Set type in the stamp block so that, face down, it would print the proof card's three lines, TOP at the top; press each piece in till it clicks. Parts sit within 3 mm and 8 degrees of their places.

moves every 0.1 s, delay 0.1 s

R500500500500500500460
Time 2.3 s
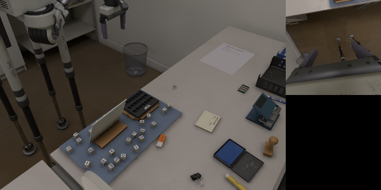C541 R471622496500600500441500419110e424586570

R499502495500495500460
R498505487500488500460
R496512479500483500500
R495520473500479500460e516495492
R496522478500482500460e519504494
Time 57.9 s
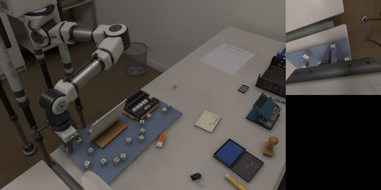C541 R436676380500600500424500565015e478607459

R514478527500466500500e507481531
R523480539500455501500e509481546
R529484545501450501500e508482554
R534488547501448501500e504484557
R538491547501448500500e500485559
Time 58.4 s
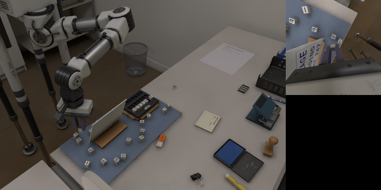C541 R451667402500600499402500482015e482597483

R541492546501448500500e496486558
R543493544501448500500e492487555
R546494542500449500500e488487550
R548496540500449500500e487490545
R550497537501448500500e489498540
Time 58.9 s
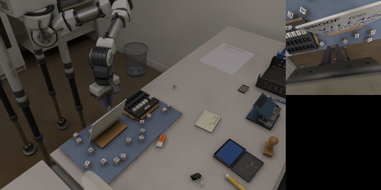C541 R476664425500600500461500408015e477590513

R551499535501448500500e492509533
R551501532500449500500
R551503528500449500500
R547506523501451500500e496498508
R540509516501456499500e499498501
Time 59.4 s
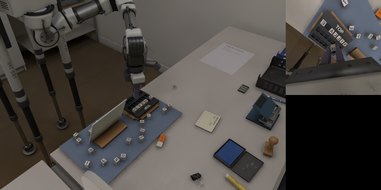C541 R501665440499600500545500411015e474593525

R529510510500466499500e501501499
R517510505500478499500e502502497
R507507502500488500500
R502503500500495500500
hold
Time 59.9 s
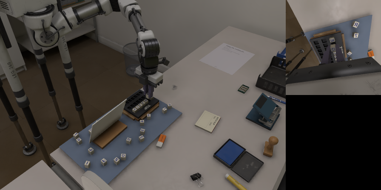C541 R509669443500600500576500435015e475594525

hold
R500505500
R500510500
R500511500
R500509500
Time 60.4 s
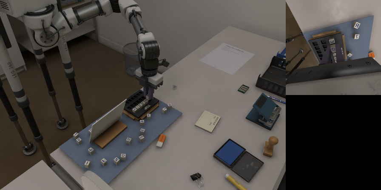C541 R510672443500600500576500434015e475595524

R500507500
R500506500
R500506500
R500505500
R500503500
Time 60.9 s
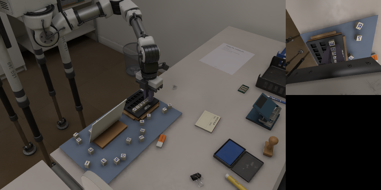C541 R510676443500600500575500434015e476597524

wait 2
R500505500
R500507499
R500508499
R500509499
hold
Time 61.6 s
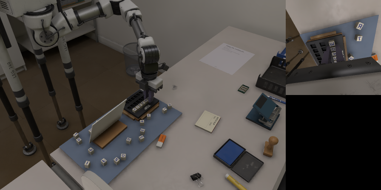C541 R510676443500600501576500434015e476598524

hold
R500506499
R500502499
Re499497500
hold
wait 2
